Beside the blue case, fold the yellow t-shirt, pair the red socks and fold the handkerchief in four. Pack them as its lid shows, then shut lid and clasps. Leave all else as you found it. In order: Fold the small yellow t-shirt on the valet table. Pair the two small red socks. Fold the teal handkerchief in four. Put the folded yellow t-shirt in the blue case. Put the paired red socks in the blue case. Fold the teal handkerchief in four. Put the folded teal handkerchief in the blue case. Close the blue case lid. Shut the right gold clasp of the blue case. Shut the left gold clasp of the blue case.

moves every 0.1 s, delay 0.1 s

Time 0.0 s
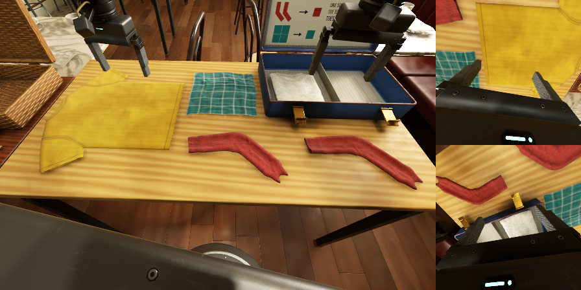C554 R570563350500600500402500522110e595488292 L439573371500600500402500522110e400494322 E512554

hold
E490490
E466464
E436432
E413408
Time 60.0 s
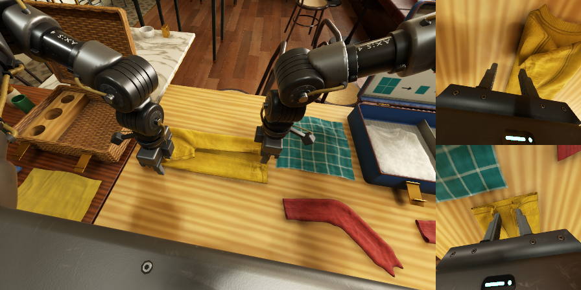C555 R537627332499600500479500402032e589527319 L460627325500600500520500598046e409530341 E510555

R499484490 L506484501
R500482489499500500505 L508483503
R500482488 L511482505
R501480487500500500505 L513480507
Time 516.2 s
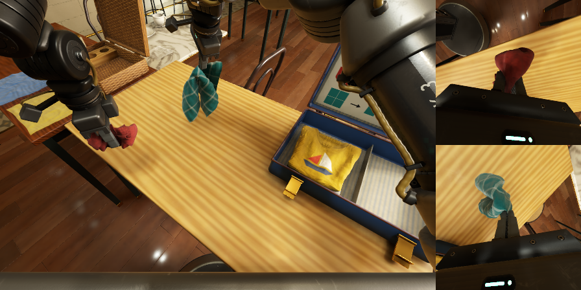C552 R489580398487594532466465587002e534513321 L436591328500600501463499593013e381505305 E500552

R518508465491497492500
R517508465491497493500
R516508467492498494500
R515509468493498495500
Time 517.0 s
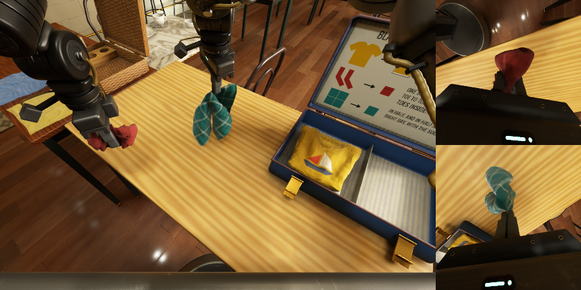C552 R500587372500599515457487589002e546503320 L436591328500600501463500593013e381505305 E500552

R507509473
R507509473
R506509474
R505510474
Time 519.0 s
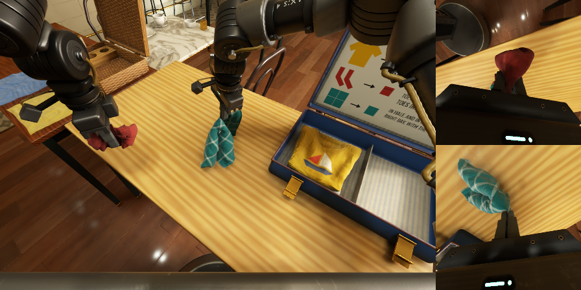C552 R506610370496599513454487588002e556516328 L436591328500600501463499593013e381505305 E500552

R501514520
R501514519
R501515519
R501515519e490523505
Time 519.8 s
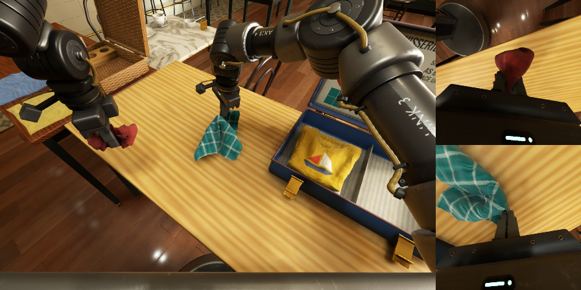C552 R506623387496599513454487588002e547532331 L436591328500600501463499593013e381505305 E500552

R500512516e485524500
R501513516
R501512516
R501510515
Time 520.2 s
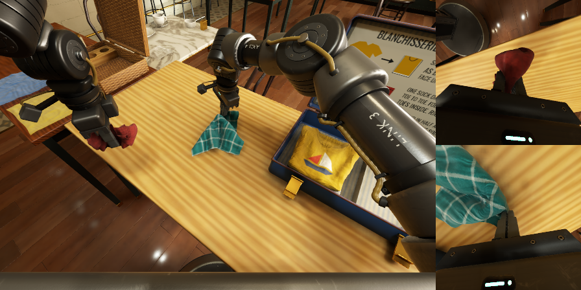C552 R507628394496599513454487588002e540541331 L436591328500600501463499593013e381505305 E500552

R500509514
R500508513
R500505508
hold
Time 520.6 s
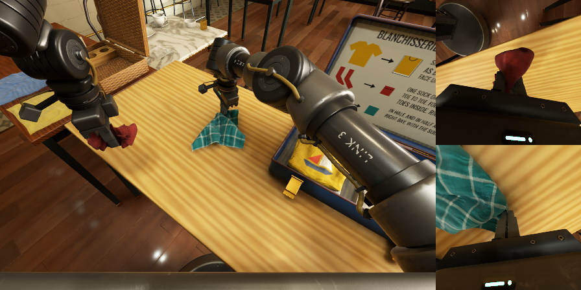C552 R507632400496599513454487588002e532551329 L436591328500600501463499593013e381505305 E500552

hold
hold
hold
R500500500500500500510
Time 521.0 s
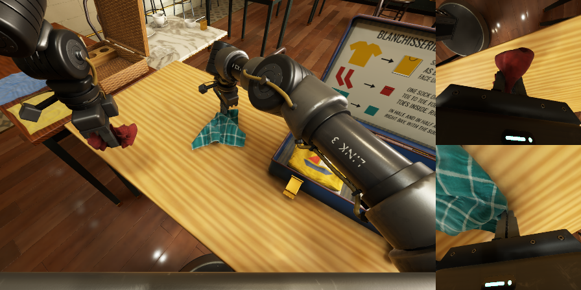C552 R507632401496599513454486588002e531553329 L436591328500600501463499593013e381505305 E500552

hold
hold
hold
R500500500500500500508
hold
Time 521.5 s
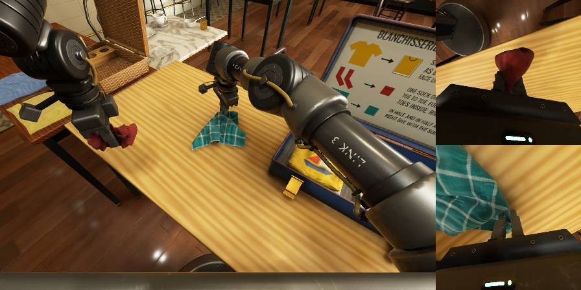C552 R507632401496599513454486588012e531553329 L436591328500600501463499593013e381505305 E500552

R500499500500500500510
R501497500
R501494500500500500503
R501490499
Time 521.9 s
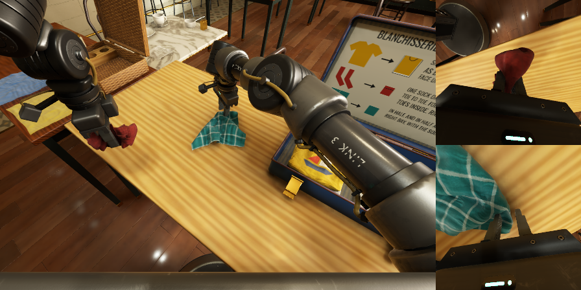C552 R507632401496599513454486588030e531553329 L436591328500600501463499593013e381505305 E500552

R501487499500500500503
R501485499
R501484498
R501483497
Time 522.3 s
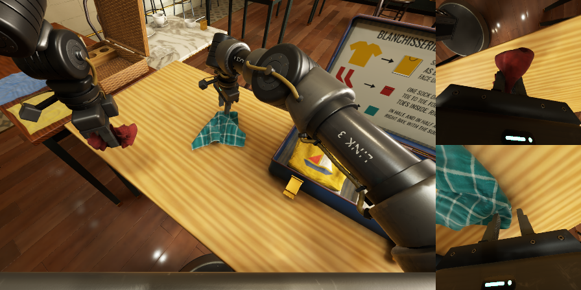C552 R507627400496599513454486588036e532548329 L436591328500600501463499593013e381505305 E500552

R501481497500499500504
R502480497
R503479496500500500500
R504478493
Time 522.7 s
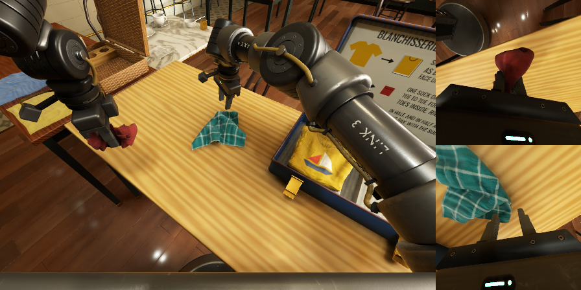C552 R508619399496599513454486588040e535540330 L436591328500600501463499593013e381505305 E500552

R506475489499502500500
R511471480499503500500
R515469472499505500500
R516471471498505500500
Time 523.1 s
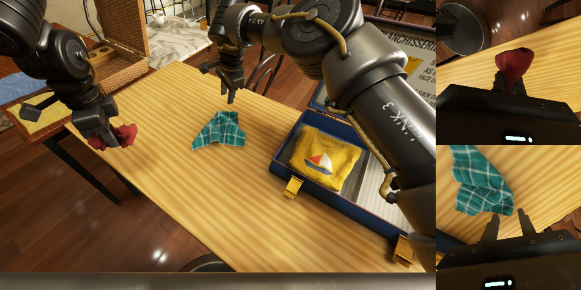C552 R510609395496599513456487589040e543529330 L436591328500600501463500593013e381505305 E500552

R515478473498504500503
R513482475498504500500
R512483476498504500500
R513483476498505500500
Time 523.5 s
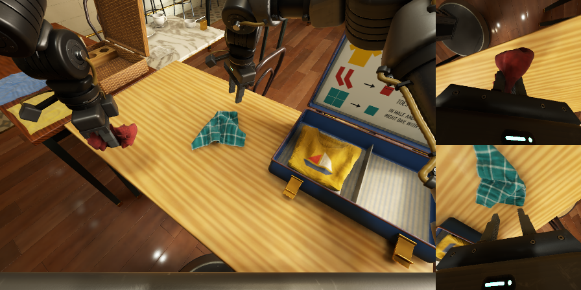C552 R516599383497599512462488592040e558516328 L436591328500600501463499593013e381505305 E500552

R514484475498505499500
R514485474498504500500
R514485472498504500500
R519485466498506500500
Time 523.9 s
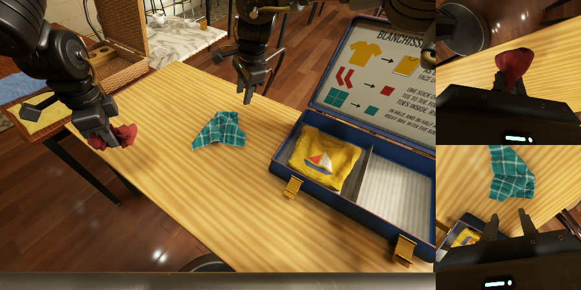C552 R521592373498599510468490594043e568509326 L436591328500600501463499593013e381505305 E500552

R522484459497508499500e532478485
R525484454497508500500e534476481
R525485453497508500500
R525488453497508500500
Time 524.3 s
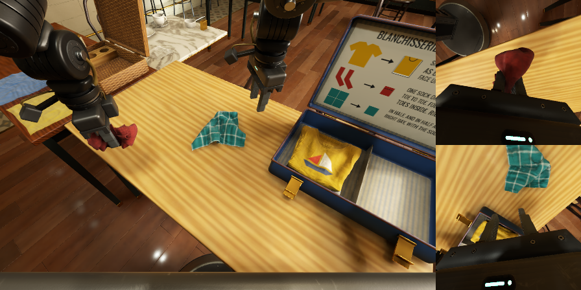C552 R530586357499600507477493597043e582502320 L436591328500600500463500593013e381505305 E500552

R526489453496508499503
R527491451496508499500e531482475
R526492451497508500500e530482473
R521495458497507500500e526489479
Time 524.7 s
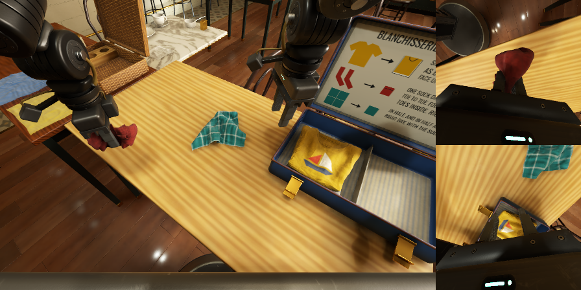C552 R540581337500600504488496599046e596496311 L436591328500600500463500593013e381505305 E500552

R516497467497506500500
R514499474497505500500
R513499477498504500500
R508499485
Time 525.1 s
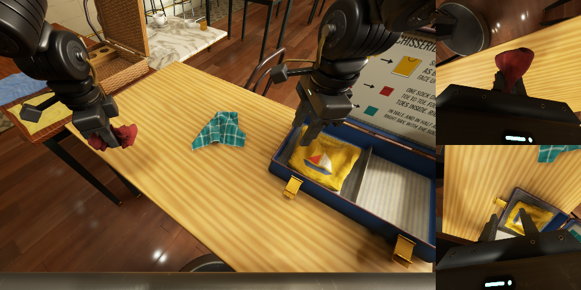C552 R548580323500600501497499600046e606493304 L436591328500600501463499593013e381505305 E500552

R503499493499501499500
hold
hold
hold
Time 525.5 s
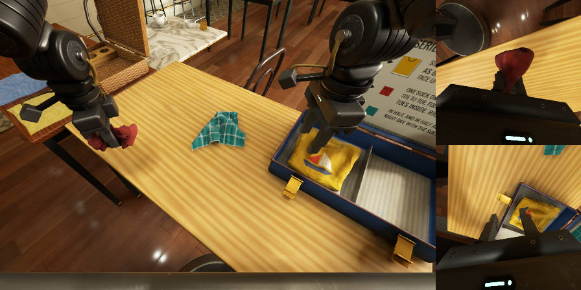C552 R550580319501600500499500600046e608493302 L436591328500600501463499593013e381505305 E500552

hold
hold
R500500499
hold
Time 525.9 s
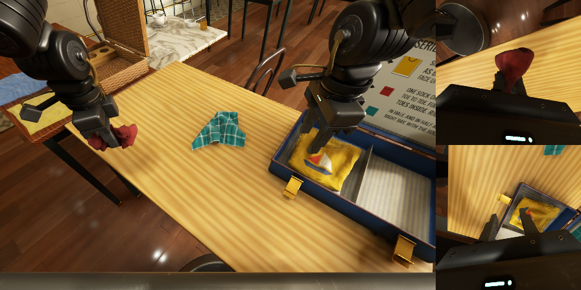C552 R550580319501600500499500600046e607493302 L436591328500600501463499593013e381505305 E500552

hold
hold
R501499500
B500500499
B500500497
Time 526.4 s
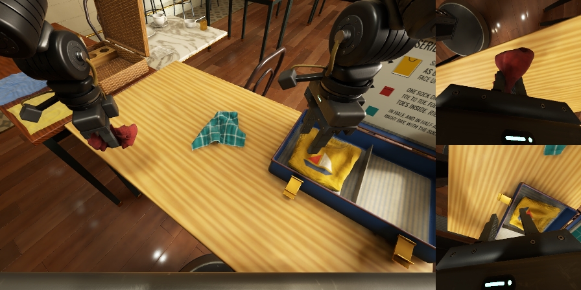C552 R550580319501600500499500600046e608493302 L436591328500600501463499593013e381505305 E500552

B500500494
B500500492
B500500489
B500500488
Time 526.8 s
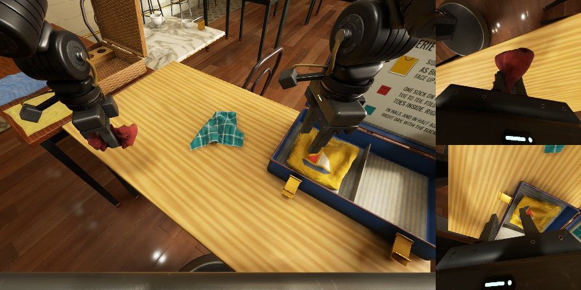C552 R550580319501600500499500600046e608493302 L436591328500600501463499593013e381505305 E500552

B500500486
B500500485
B500500483
B500500483
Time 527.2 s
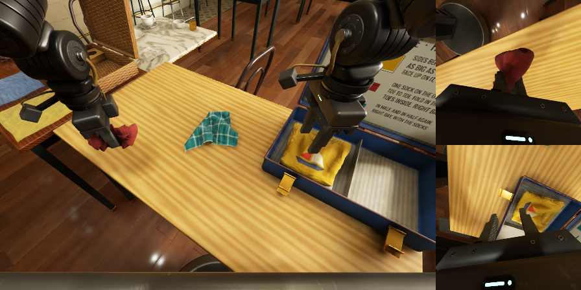C552 R550580319501600500499500600046e608493302 L436591328500600501463499593013e381505305 E500552

B500500483
B500500483
B500500483
B500500483
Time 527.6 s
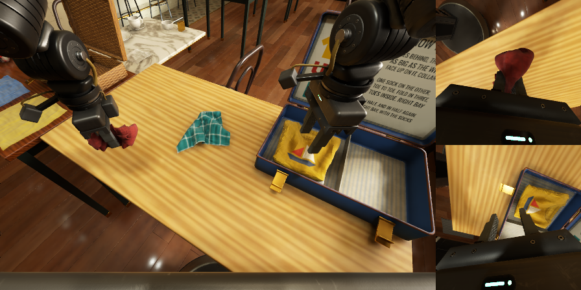C552 R550580319501600500499500600046e608493302 L436591328500600501463499593013e381505305 E500552

B500500484
B500500486
B500500487
B500500488
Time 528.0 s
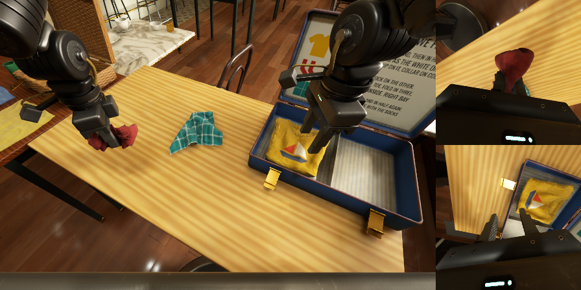C552 R550580319501600500499500600046e608493302 L436591328500600501463499593013e381505305 E500552

B500500490
B500500493
B500500496
B500500498
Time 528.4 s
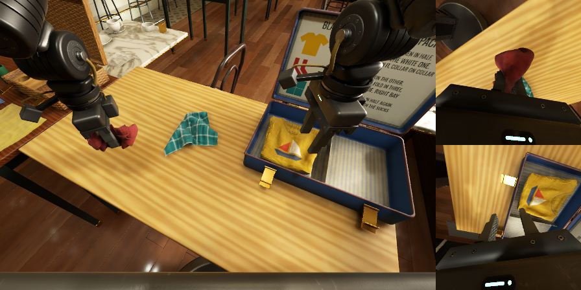C552 R550580319501600500499500600046e608493302 L436591328500600501463499593013e381505305 E500552

B500500498
B500500497
B500500495
B500500493
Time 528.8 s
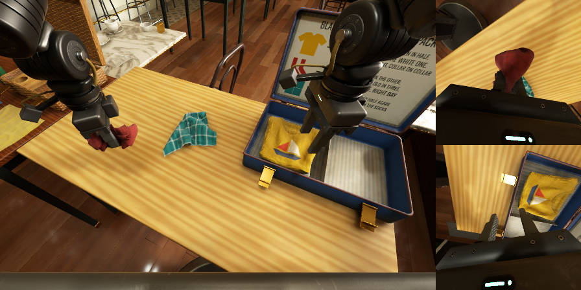C552 R550580319501600500499500600046e608493302 L436591328500600501463499593013e381505305 E500552

B500500491
B500500489
B500500487
B500500485
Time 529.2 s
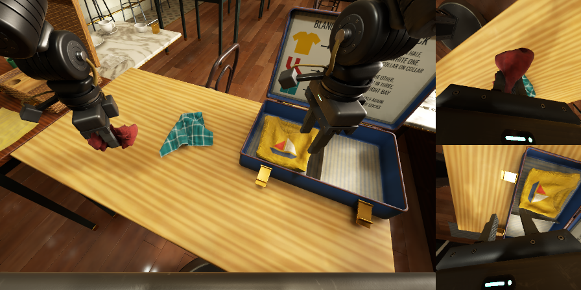C552 R550580319501600500499500600046e608493302 L436591328500600501463499593013e381505305 E500552

B500500484
B500500483
B500500482
B500500482
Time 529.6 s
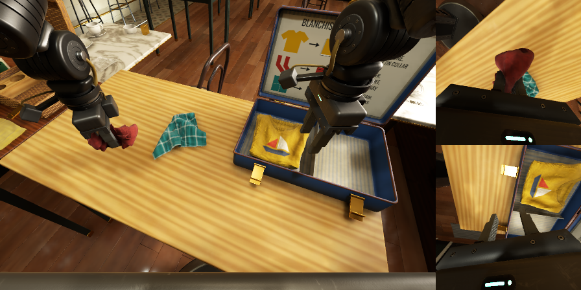C552 R550580319501600500499500600046e608493302 L436591328500600501463499593013e381505305 E500552

B500500483
B500500484
B500500484
B500500485
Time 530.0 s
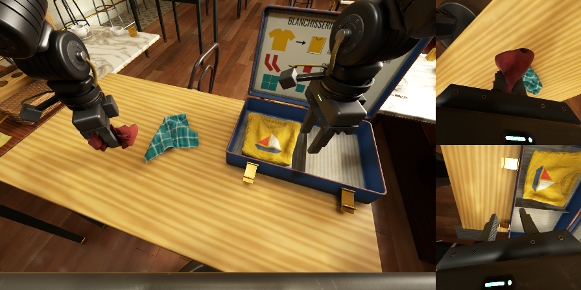C552 R550580319501600500499500600046e608493302 L436591328500600501463499593013e381505305 E500552

B500500487
B500500489
B500500491
B500500494
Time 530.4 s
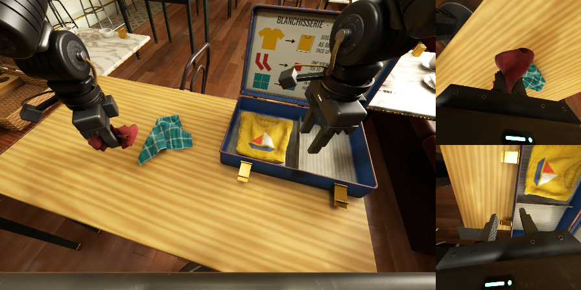C552 R550580319501600500499500600046e608493302 L436591328500600501463499593013e381505305 E500552

B500500496
hold
B500500498
B500500497
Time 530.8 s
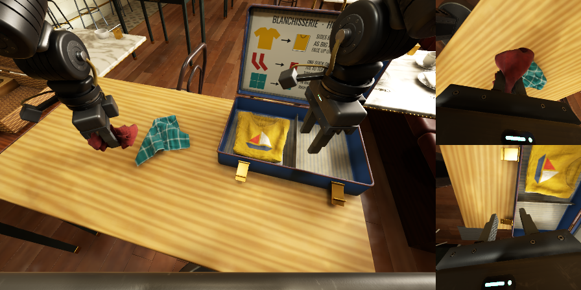C552 R550580319501600500499500600046e608493302 L436591328500600501463499593013e381505305 E500552

B500500495
B500500492
B500500489
B500500487
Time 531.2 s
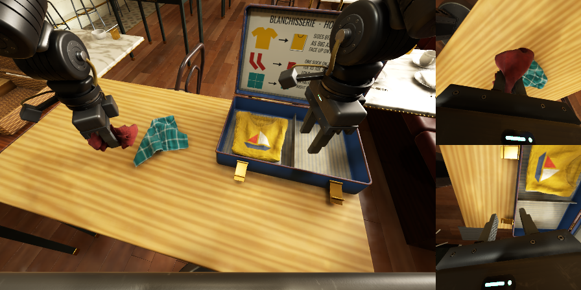C552 R550580319501600500499500600046e608493302 L436591328500600501463499593013e381505305 E500552

B500500486
B500500485
B500500484
B500500483
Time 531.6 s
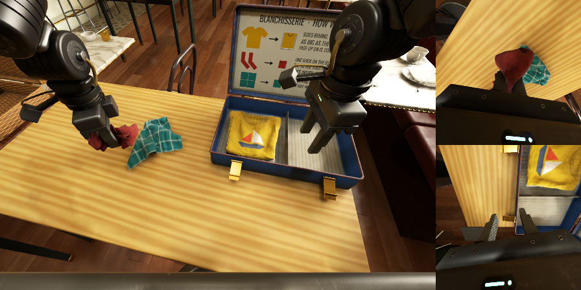C552 R550580319501600500499500600046e608493302 L436591328500600501463499593013e381505305 E500552

B500500483
B500500483
B500500483
B500500483
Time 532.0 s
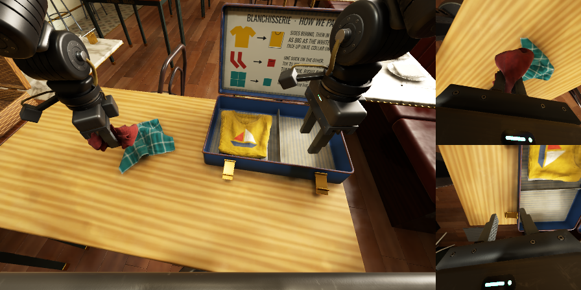C552 R550580319501600500499500600046e608493302 L436591328500600501463499593012e381505305 E500552

B500500485
B500500486
B500500488
B500500490
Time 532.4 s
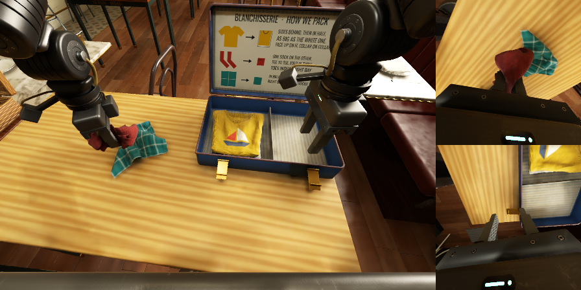C552 R550580319501600500499500600046e608493302 L436591328500600501463499593012e381505305 E500552

B500500492
B500500494
B500500496
B500500496
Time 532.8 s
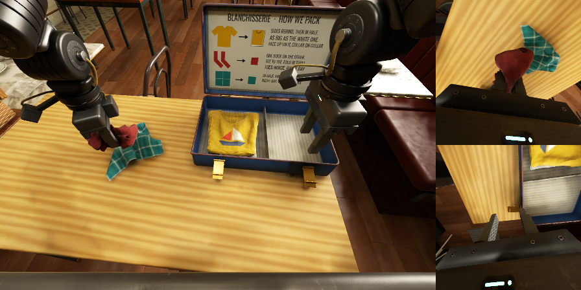C552 R550580319501600500499500600046e608493302 L436591328500600501463499593012e381505305 E500552

B500500487
B500500471
L502500500500501500500 B500500453
R503501499 L503499501 B500500440
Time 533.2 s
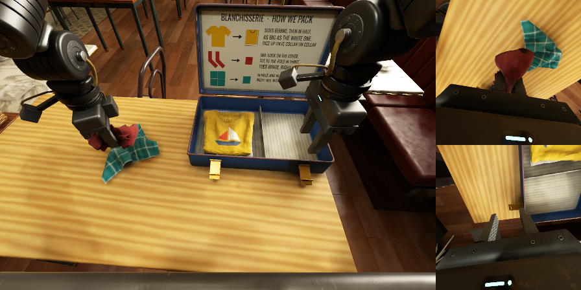C552 R550580319501600500499500600046e608493302 L436591328500600501463499593012e382505305 E500552

L503499501 B500500433
B500500432
B500500435
B500500444
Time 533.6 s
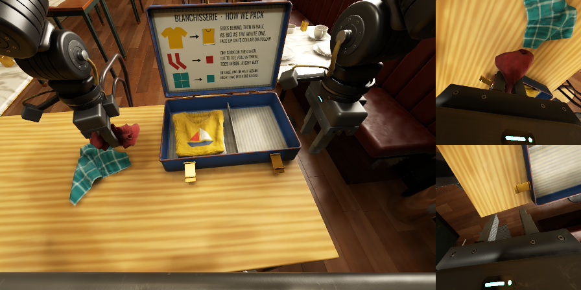C552 R550580318501600500499500600046e608493302 L436591328500600500463500593012e381505305 E500552

B500500458
B500500473
R498499500 L498500499
hold
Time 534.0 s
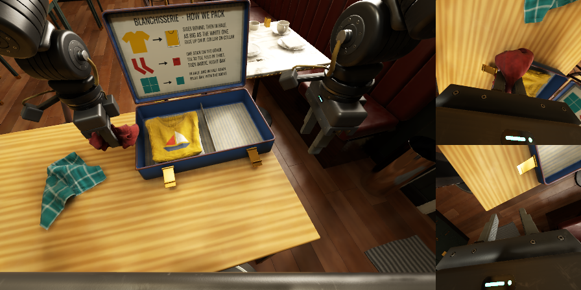C552 R550580319500600500499500600046e608493302 L436591328500600501463499593012e381505305 E500552

hold
hold
hold
hold
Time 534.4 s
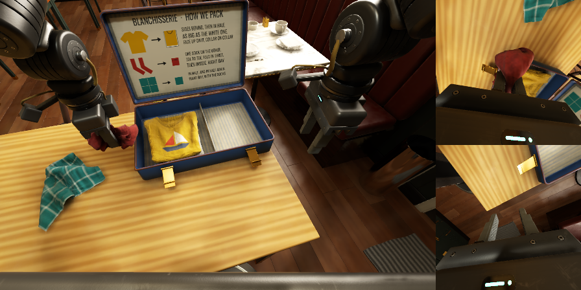C552 R550580319501600500499500600046e608493302 L436591328500600501463499593012e382505305 E500552

hold
hold
hold
hold
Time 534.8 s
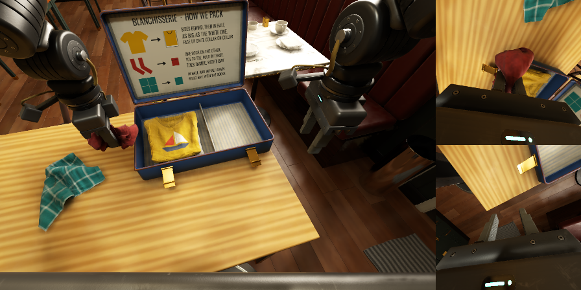C552 R550580319501600500499500600046e608493302 L436591328500600501463499593012e381505305 E500552

L512500505500502500500
L523500511500503500500
L528500514500503500500
L529500515500503500500
